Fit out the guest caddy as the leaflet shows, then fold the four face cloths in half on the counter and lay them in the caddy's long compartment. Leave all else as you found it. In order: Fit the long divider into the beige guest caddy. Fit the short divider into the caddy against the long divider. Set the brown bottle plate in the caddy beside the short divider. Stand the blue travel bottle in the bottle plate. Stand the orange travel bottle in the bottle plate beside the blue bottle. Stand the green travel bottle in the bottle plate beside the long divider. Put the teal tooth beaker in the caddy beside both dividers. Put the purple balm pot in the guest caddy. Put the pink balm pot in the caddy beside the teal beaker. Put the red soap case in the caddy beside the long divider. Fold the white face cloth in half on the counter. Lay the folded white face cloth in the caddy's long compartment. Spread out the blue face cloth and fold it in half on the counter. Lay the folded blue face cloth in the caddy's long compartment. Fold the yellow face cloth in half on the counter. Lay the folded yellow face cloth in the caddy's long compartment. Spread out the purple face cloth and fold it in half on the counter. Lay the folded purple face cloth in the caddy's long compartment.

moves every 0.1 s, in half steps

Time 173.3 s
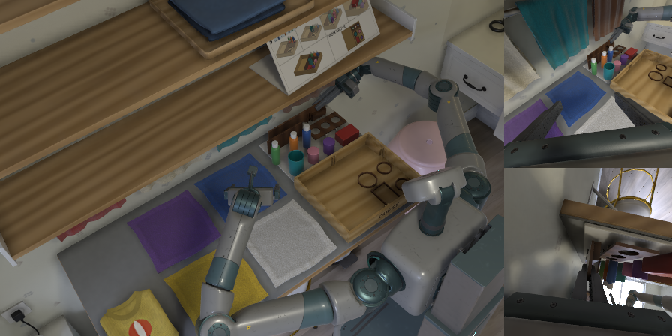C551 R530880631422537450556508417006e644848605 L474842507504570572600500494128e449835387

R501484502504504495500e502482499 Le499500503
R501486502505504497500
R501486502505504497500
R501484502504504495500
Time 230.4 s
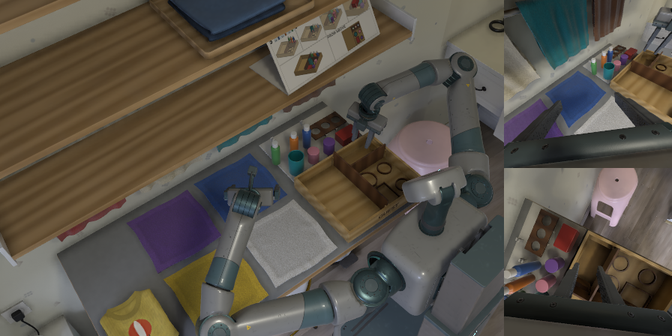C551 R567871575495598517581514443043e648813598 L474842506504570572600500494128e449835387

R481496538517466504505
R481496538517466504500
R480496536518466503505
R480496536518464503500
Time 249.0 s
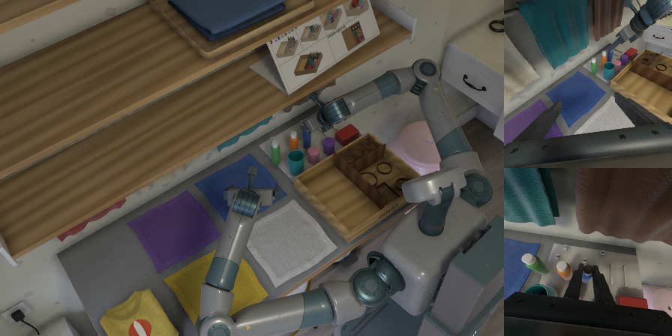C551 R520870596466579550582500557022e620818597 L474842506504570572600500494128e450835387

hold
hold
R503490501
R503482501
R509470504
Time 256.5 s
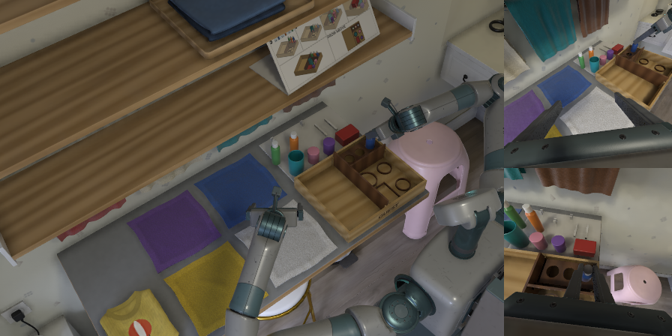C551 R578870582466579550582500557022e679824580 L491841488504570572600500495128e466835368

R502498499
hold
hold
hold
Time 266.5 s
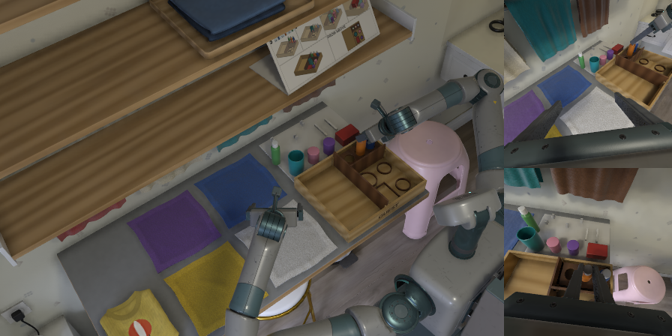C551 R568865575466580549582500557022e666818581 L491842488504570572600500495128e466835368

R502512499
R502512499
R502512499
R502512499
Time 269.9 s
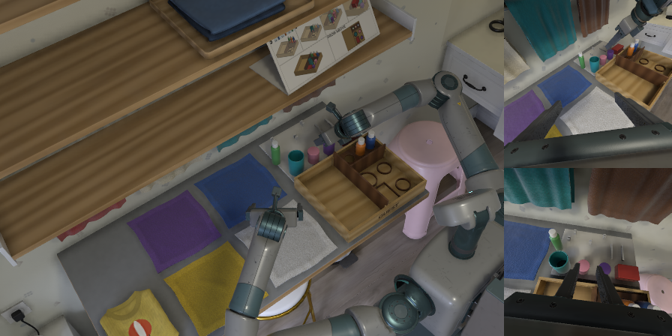C551 R530861572467580549582500557040e631813576 L491842487504570572600500495128e466835368

R404500505
R404500505
R406500504
R405500502
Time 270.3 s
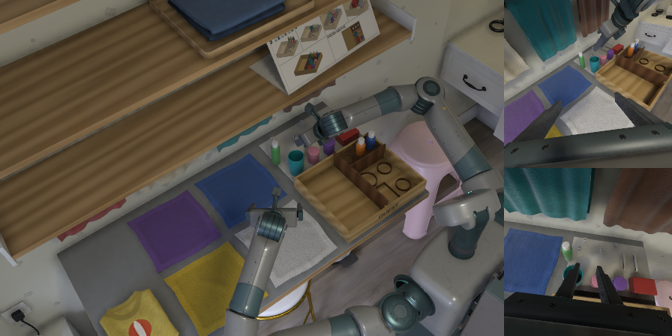C551 R515862572467580549582500557040e617814571 L490842487504570572600500495128e466835368

R406500504
R409504504
R420510507
R434516508
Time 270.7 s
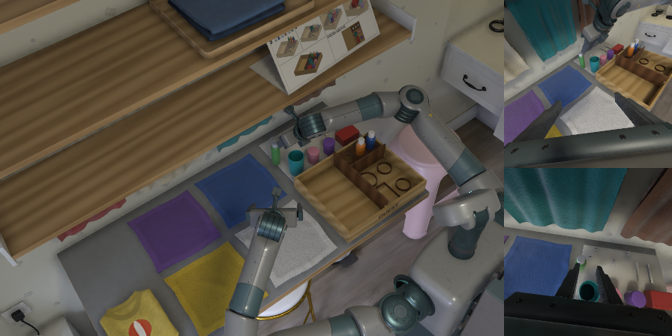C551 R497863573467580549582500557040e603816565 L490842487504570572600500495128e466835368

R457518510
R474520511
R484520512
R487520513
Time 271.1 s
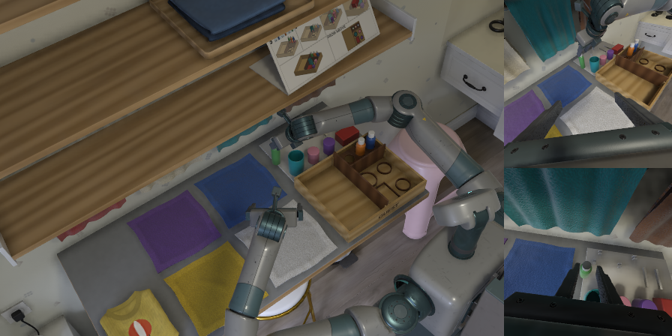C551 R492867575466580549582500557040e598819562 L491842488504570572600500495128e466835368

R487520513
R489518509
R494512506
hold
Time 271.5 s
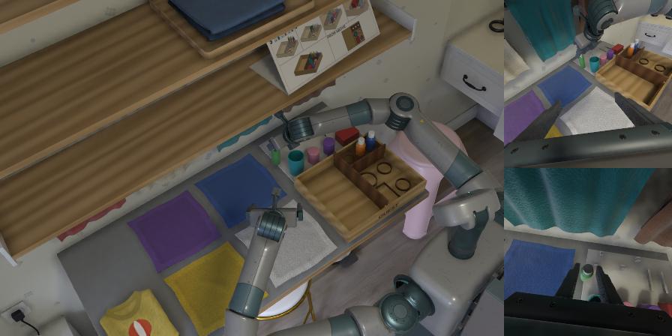C551 R490870577466580549582500557040e596821562 L490842488504570572600500495128e466835368

hold
hold
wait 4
R504496500500500500495
hold
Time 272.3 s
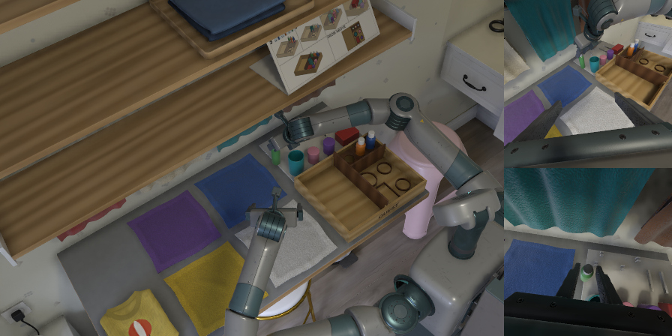C551 R490870577466580549582500557034e596821562 L491842487504569572600500495128e466835368

hold
R503498501501500502495
hold
R503498501500500500495
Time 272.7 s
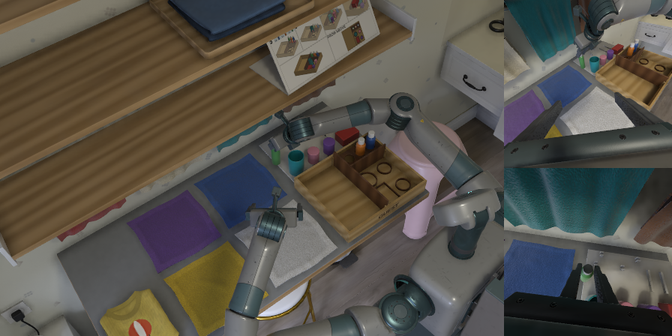C551 R490870577466580550582500557030e596821562 L491842487504569572600500495128e466835368

hold
R504498500500500500495
hold
R504498500500500500495
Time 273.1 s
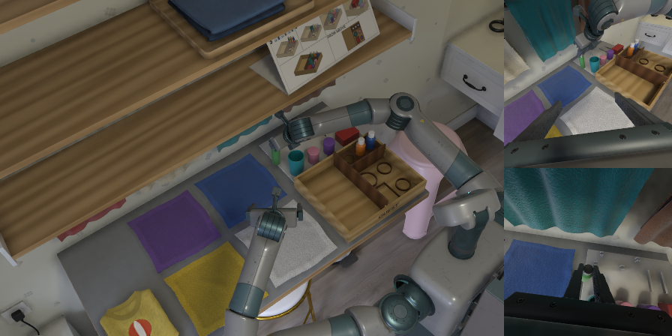C551 R490870577466580550582500557022e596821562 L491842487504569572600500495128e466835368

hold
hold
hold
R502498499500500500505
hold
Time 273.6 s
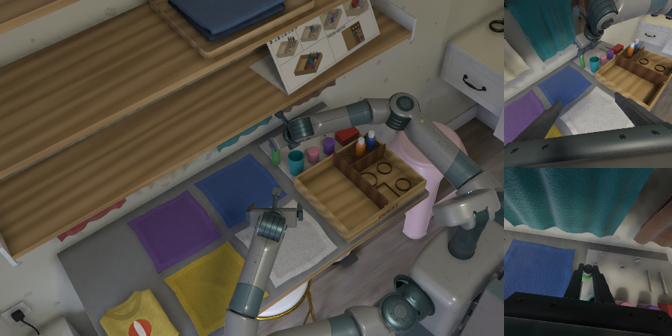C551 R490870577466580549582500557022e596821562 L491842487504569572600500495128e466835368

hold
R504488500
R507478500
R518468506
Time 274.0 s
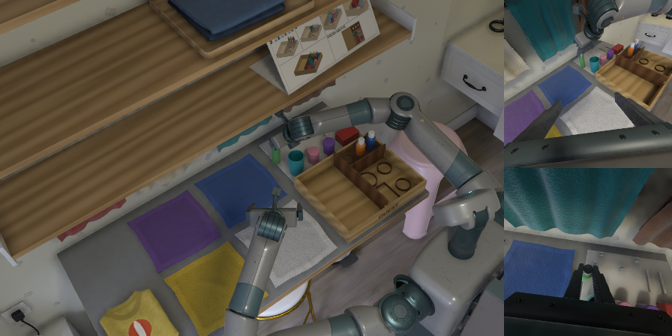C551 R490869577466580549582500557021e596821562 L490842488504570572600500495128e466835368

R532464511
R550464521
R564462528
R573464530
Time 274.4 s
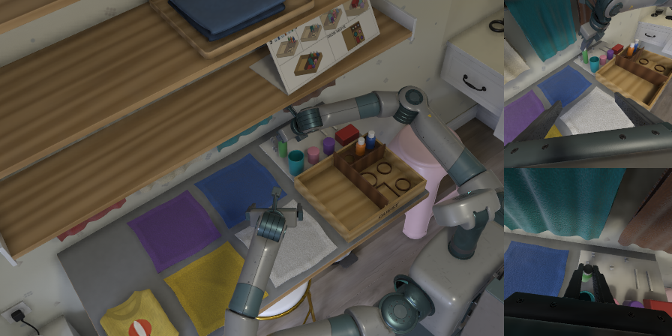C551 R497863580466580550582500557021e603817565 L491842487504569572600500495128e466835368

R576466528
R577466523
R577464518500500500500
R578466513
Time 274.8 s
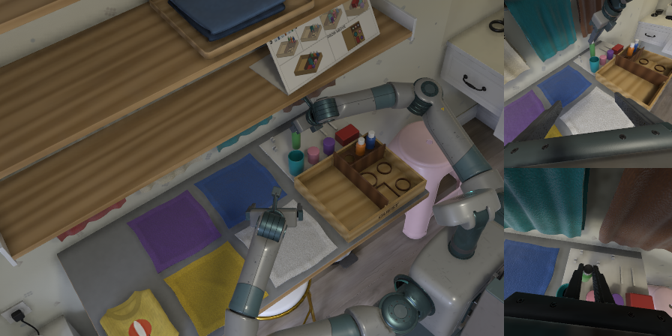C551 R511857585466580550582500557021e615814571 L491842488504569572600500495128e466835368

R582472508
R584480500
R586486494
R586492492
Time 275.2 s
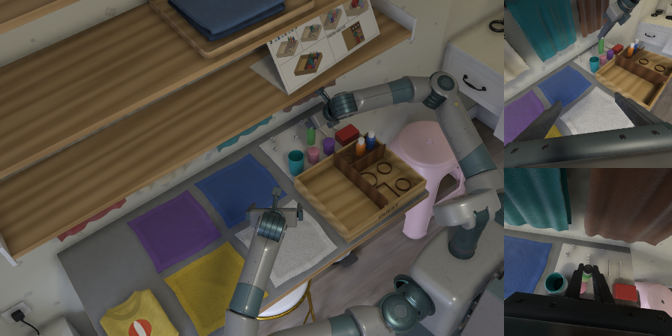C551 R525853585465580550582500557021e628813575 L491842488504569572600500495128e466835368

R587494489
R587496489
R587496484
R581498476
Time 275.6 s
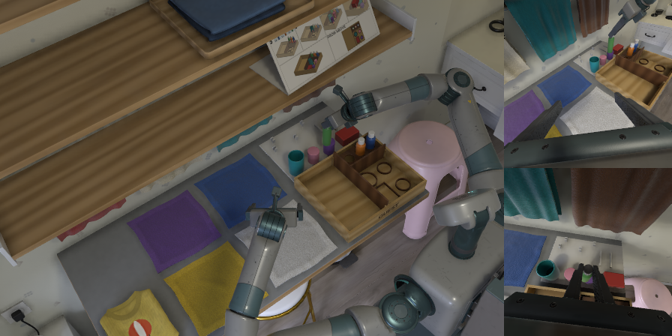C551 R538853583465580550582500557021e640813578 L491842488504569572600500495128e466835368

R577500465
R572502456
R567504449e543492502
R560508449
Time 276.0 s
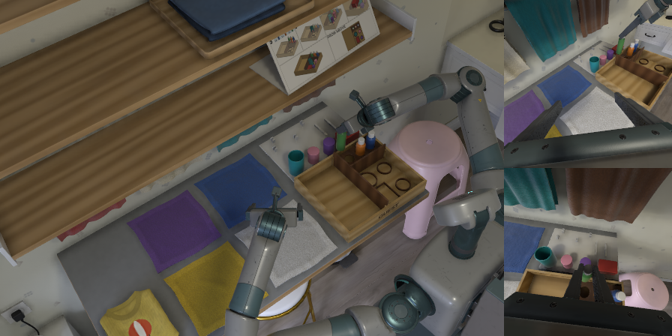C551 R551854575465579550582500557021e650812579 L491842488504569572600500495128e466835368

R548514452
R534516460
R524514471
R515508482
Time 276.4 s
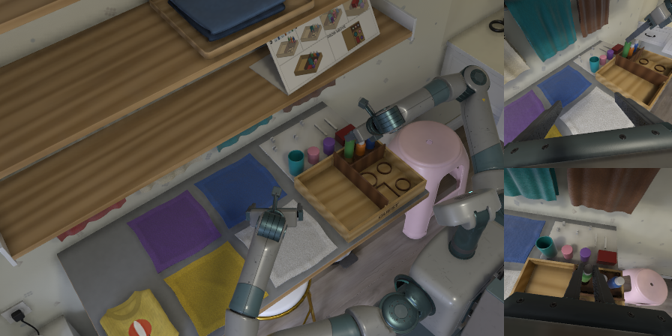C551 R557856569466580550582500557021e653811579 L491842488504570572600500495128e466835368

hold
hold
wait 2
R503500498
R504504495
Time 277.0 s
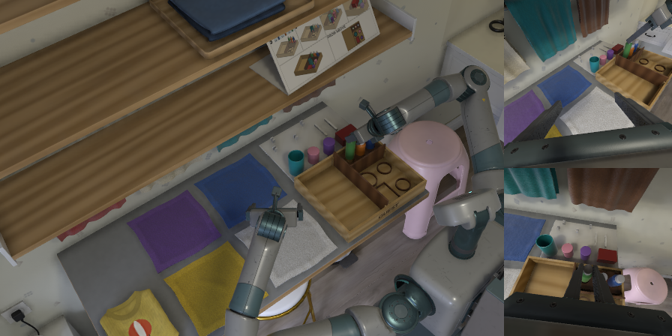C551 R557857568466580549582500557021e653812579 L491842488504570572600500495128e466835368

R504508495
R503510498
R503512498
R503512498
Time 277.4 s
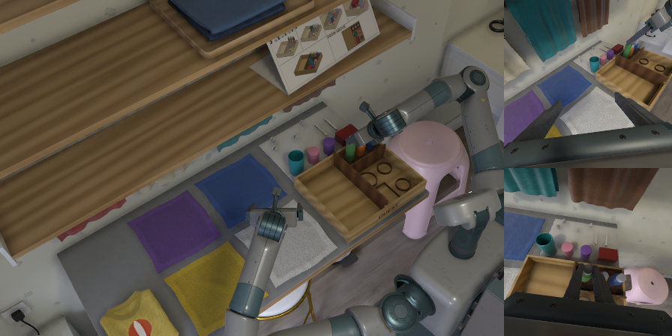C551 R558859568466580549582500557021e653812579 L491842488504570572600500495128e466835368

R502512499
R502512499
R503512501
R503512501
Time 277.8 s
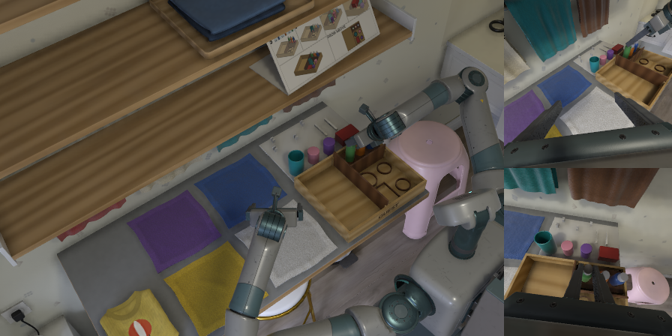C551 R558862568466580549582500557021e652814579 L491842488504570572600500495128e466835368

R503512501
R503512498
R503512498
R503512498
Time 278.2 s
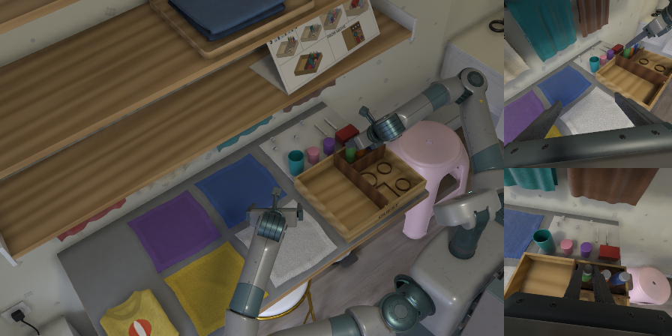C551 R558864568466580549582500557021e652815580 L491842488504570572600500495128e466835368

R502512499
R502512499
R502512499
R503512501
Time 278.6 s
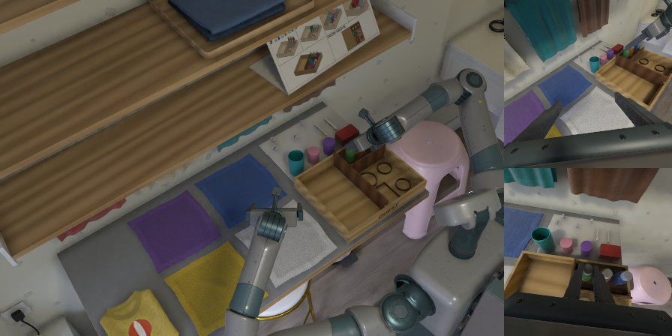C551 R558866568466580549582500557021e652817580 L491842488504570572600500495128e466835368

R503512501
R504512500
R503512498
R502512499
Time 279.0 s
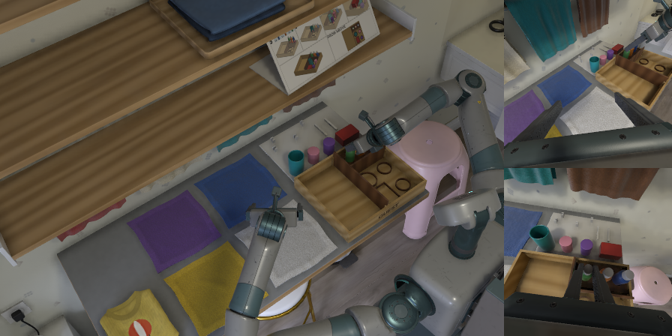C551 R558869568466580549582500557021e652818581 L491842488504570572600500495128e466835368

R502512499
hold
R502498499
hold
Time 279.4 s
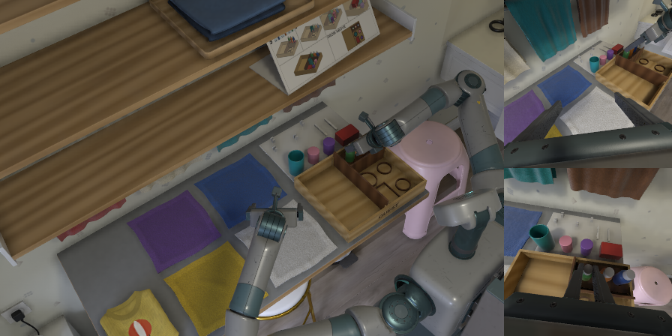C551 R558869568466580550582500557021e652819581 L491842487504569572600500495128e466835368

hold
hold
R503498498
hold
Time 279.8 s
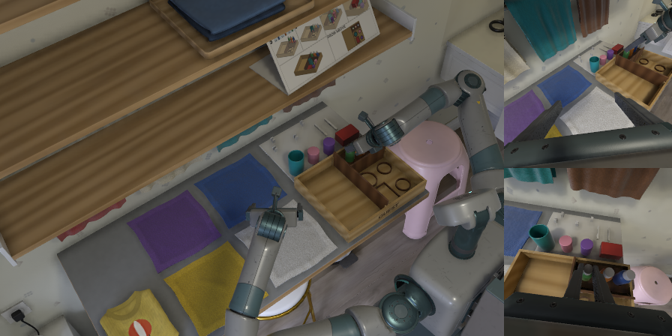C551 R557869568466580550582500557021e652818581 L491842488504570572600500495128e466835368

R503498498500500500516
hold
hold
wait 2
R505490497
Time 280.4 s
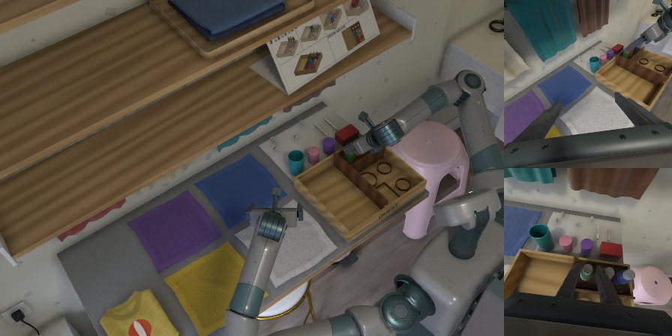C551 R558869568466580549582500557037e651818581 L491842488504570572600500495128e466835368

R506480491
R501468486498500501503
R490462480497500499509
R465468477493500497500
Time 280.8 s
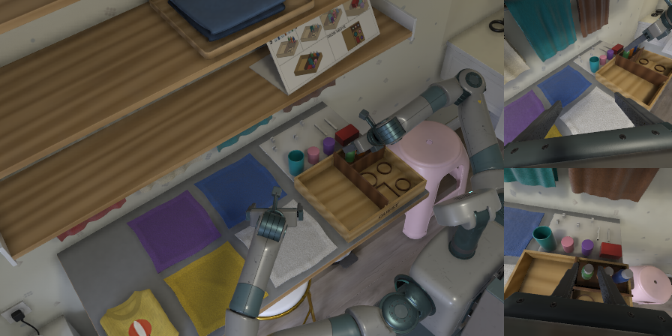C551 R557865566466580549582500557046e651816580 L491842488504570572600500495128e466835368

R440476478491500494507
R420492484488500491500
R412504491488500491507
R412510498488500491500
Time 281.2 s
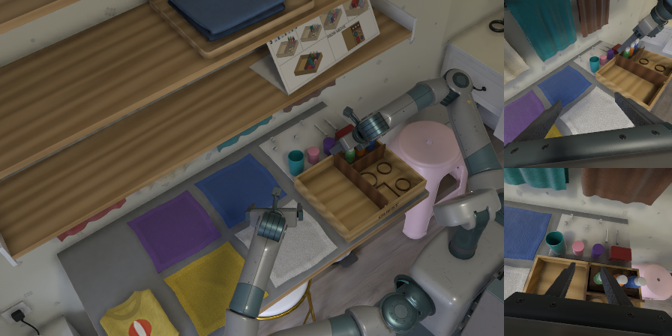C551 R545863563470585544582500557060e638814577 L490842488504570572600500495128e466835368

R413514500489498493508
R412514502487498494500
R411514501487500494507
R412512502489500493500
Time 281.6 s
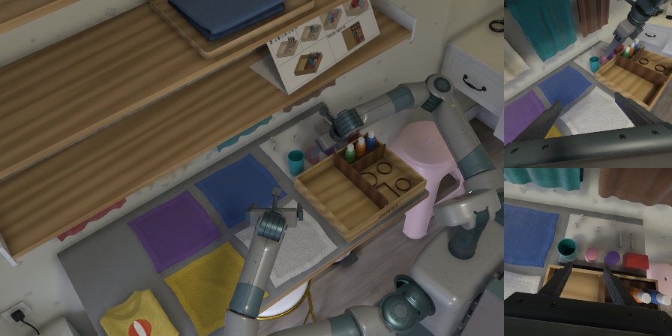C551 R530866563474590536582500557075e623815574 L491842488504570572600500495128e466835368

R411514501489500493500
R421518501491500494500
R433524501493500497500
R455526504
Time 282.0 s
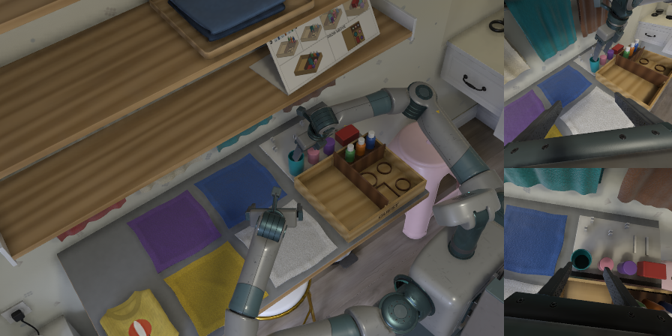C551 R515869563479593531582500557075e610818569 L490842487504570572600500495128e466835368

R473526505
R486524508
R490524506
R493524507
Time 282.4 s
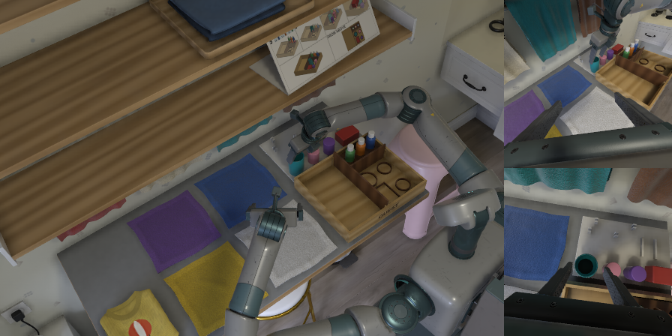C551 R511873564479593531582500557075e606821568 L491842488504570572600500495128e466835368

R493524507
R493524507
R493524507
R496518505
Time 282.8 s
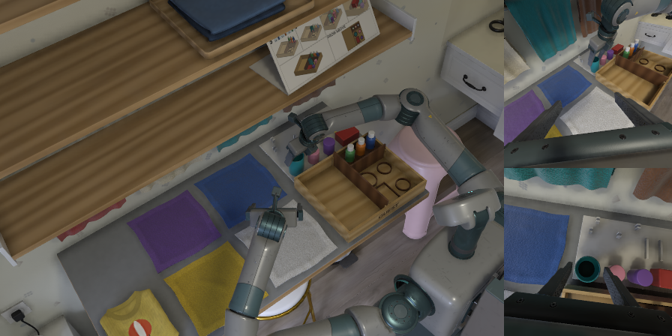C551 R509878565478593531582500557075e605824568 L491842487504569572600500495128e466835368

hold
hold
hold
R503498501500500500496
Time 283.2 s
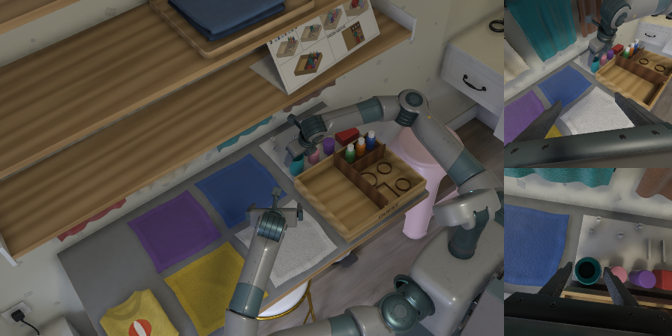C551 R508880566478593531582500557075e605824568 L491842487504569572600500495128e466835368

hold
R502498499500500500496
hold
R502498499500500500496
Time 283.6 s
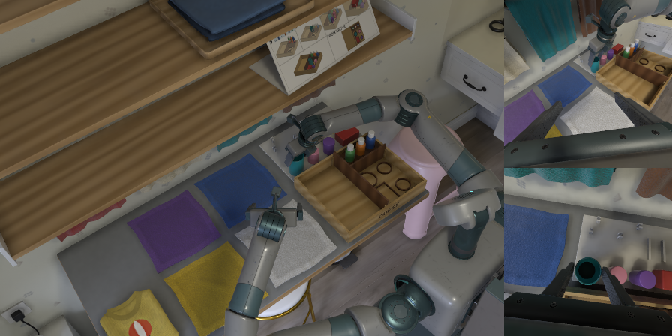C551 R508880566479593531582500557067e605824568 L491842488504569572600500495128e466835368

hold
R503498501500500500496
hold
R504498500500500500496
hold
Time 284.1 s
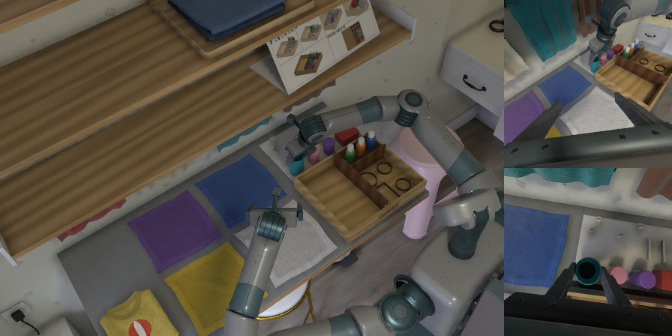C551 R508880566479593531582500557059e605824568 L491842487504569572600500495128e466835368

R504498500501500502496
hold
hold
hold
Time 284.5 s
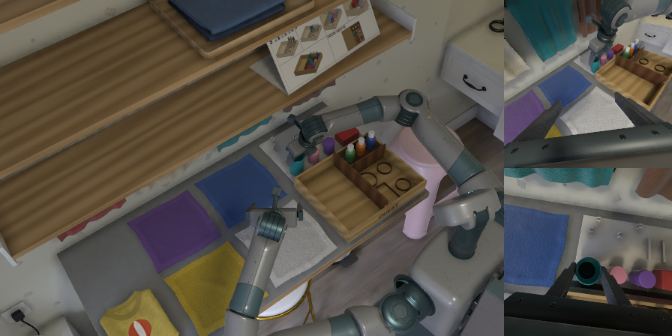C551 R508880566478593531582500557058e605824569 L491842487504569572600500495128e466835368

R503486501
R502474499
R502454499
R505442497
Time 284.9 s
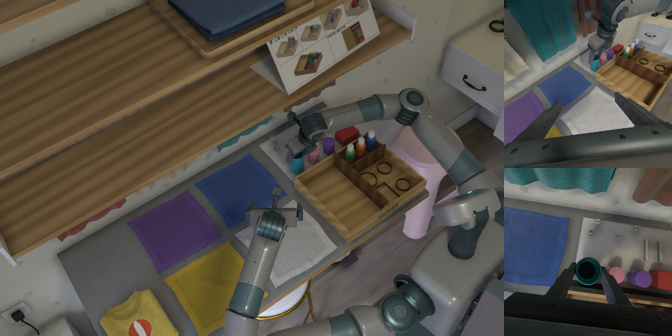C551 R508875566478593531582500557058e605823568 L491842488504570572600500495128e466835368

R515430491
R525428483500498500500
R543440471500492500500e530462503
R560458463500486500500
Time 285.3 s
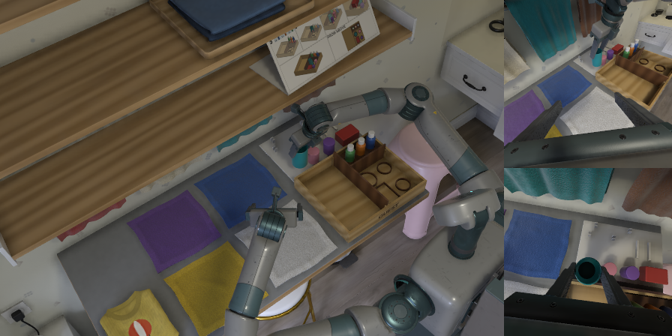C551 R513864563477592531581500559058e607816567 L490842487504569572600500495128e466835368

R572472456500480500500
R577480453497478499500
R579482456497474499500
R582484461499470498500
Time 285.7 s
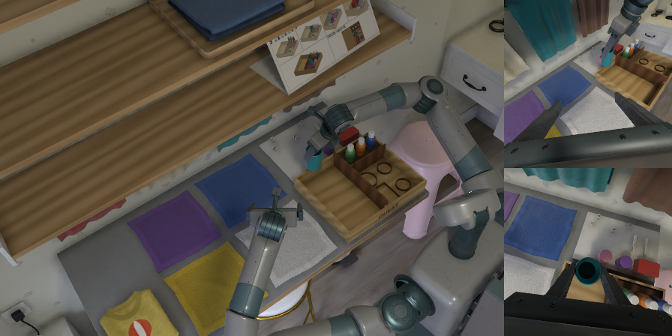C551 R525861555473592527572501570058e618813571 L491842488504569572600500495128e466835368

R585484467499468498500
R586484468499466498500
R587486470499466498500
R585486471500464500500
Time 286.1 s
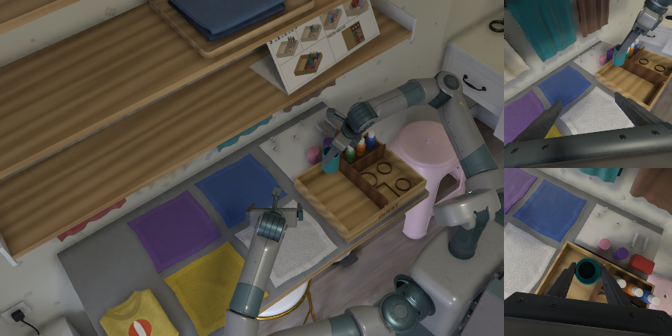C551 R540859550469593521556500583058e631814576 L491842488504569572600500495128e466835368

R587488473500464500500
R587488477499464498500
R589492488499464498500e589518518
R590496501499466498500e598524518
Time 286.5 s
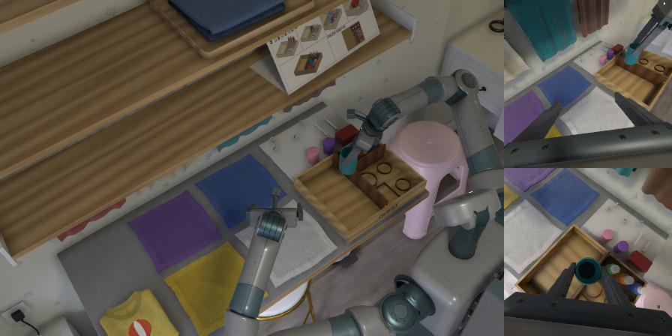C551 R552857547465593515540500592058e646816580 L491842487504569572600500495128e466835368

R590500508498466501500e603530514
R587502512498466501500
R576510510500472500500
R561518507499478498500
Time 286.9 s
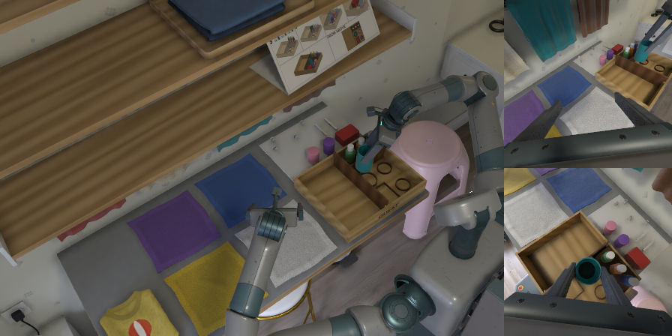C551 R568858549462592507520501598058e663821582 L491841488504569572600500495128e466835368

R538526505
R518528503
R507538500
R504548500
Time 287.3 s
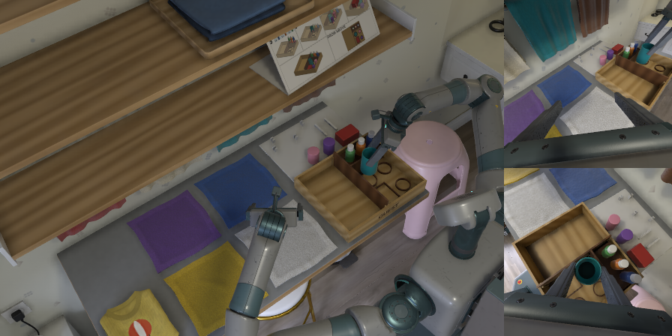C551 R571863549463593505516501599058e668826583 L491842488504570572600500495128e466835368

R506558499
R504558500
R504548500e509522504
R504536500
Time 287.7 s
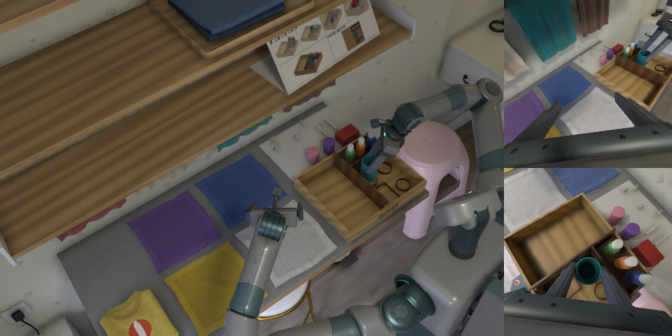C551 R572873549463593505516501599058e670831583 L491841488504570572600500495128e466835368

R504520500
hold
hold
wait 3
R501498497
